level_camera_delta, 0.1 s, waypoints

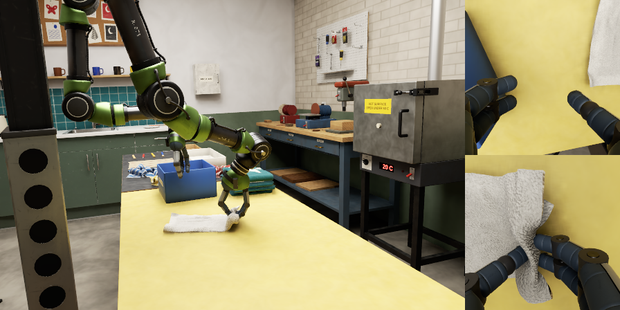R 0 388 1092, 1 100 3, 100 -1 -2, 5, tips 0 -22 144, 12 -1 145, -12 1 146. L -200 276 1276, 10 99 3, -9 4 -100, 53, tips 0 35 145, 12 -34 147, -12 -35 147. Base. Camera 1227, -1 17 99, 100 4 0

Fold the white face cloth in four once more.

R475465500503502486495t500523491i500484491m500483491 L500500500500500500501t500501500i500500500m500499499 B500500500
